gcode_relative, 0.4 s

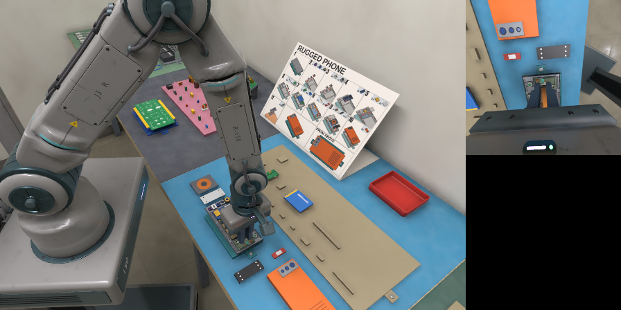R 425 39 850, 0 0 -100, -87 -50 0, 11. Base. Camera 380 -394 1523, 3 74 -68, 100 -4 0

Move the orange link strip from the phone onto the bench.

G91 G1 X0.4 Y0.1 Z10.9 A0.0 B0.0 C0.0 S0.0
